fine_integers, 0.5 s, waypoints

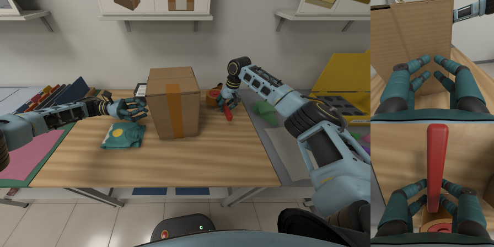R 598 -297 65, 2 1 -100, 2 100 1, 15, tips 19 -13 130, 19 18 130, -19 16 131, -19 -15 131. L 539 104 158, -17 -98 -5, -98 17 -12, 5, tips 19 11 131, 19 -11 131, -19 -11 132, -19 11 131. Base. Head -9 49. Camera 133 -12 513, 65 -10 -75, -15 -99 0
59803,-29737,6541,356,31197,194,1491,1850,-1320,12970,1857,1791,13045,-1857,1641,13143,-1857,-1506,13078,53858,10362,15786,10449,-14037,11505,530,1854,1056,13091,1857,-1094,13110,-1857,-1084,13158,-1857,1097,13148,0,0,0,-1509,8507

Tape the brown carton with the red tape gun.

61410,-29658,2831,278,30962,2,15,1861,1159,11647,1957,-2069,10526,-1757,-1977,10841,-1757,2196,10677,54053,9972,13601,10590,-13021,10641,531,1868,1133,13182,1857,-1059,13098,-1857,-1105,13148,-1857,1111,13133,6,3,4,-1506,8508
